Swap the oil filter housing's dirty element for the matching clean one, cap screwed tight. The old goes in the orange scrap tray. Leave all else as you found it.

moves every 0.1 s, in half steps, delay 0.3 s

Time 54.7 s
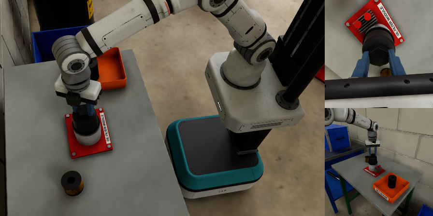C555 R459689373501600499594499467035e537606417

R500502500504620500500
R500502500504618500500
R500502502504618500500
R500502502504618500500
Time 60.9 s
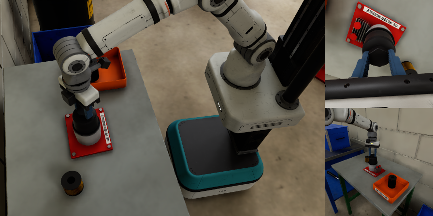C555 R459689373500600499567499426035e537606417

R498498500504614500500
R498498502504614500500
R498498502504614500500
R498498502504614500500
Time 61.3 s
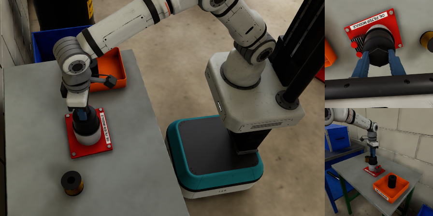C555 R459689373500600499494499400035e537606417

R500498502504614500500
R500498502504616500500
R500498502502616498500
R500498502502614498500
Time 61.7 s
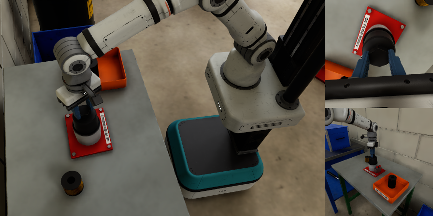C555 R459690373500600498424499435035e537606417

R500498502502610498500
R500498502502596498500
R500498502502574498514
R500498502502542498500
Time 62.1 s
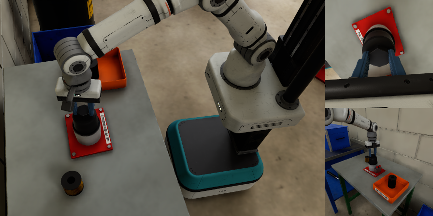C555 R459690373499600499401499510035e537606417

R500498502502516498500
hold
hold
R502500500
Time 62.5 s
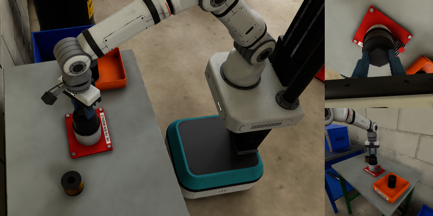C555 R458690373499600499419500559039e537606417

R502500500500496500500
R502500500500474500500
R500500500500448500500
R500498500500418500500
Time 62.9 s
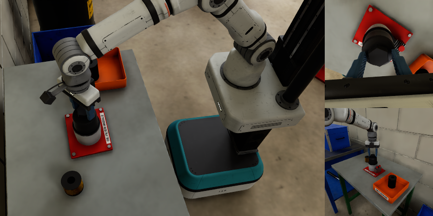C555 R459690373500600500420500560049e537606417

R500498500500400498500
R500498500500390498500
R500500500500388498500
R500500500498386500500
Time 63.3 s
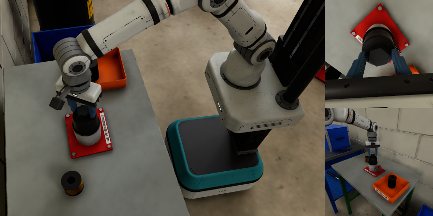C555 R459689373500600500402500522049e537606417

R502500500498386500500
R500498500500386500500
R500498500500388498500
R500500500500388498500
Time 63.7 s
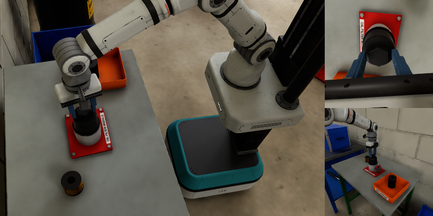C555 R459690373500600500416500446049e537606417

R500500502500388498500
R502500500500386500500
R500498500500386500500
R500498500500388500500
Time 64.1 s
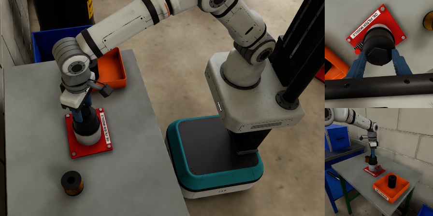C555 R458690373500600500479500402049e537606417

R500498500500388498500
R500500500500388498500
R500500500500386500500
R500500500500386500500
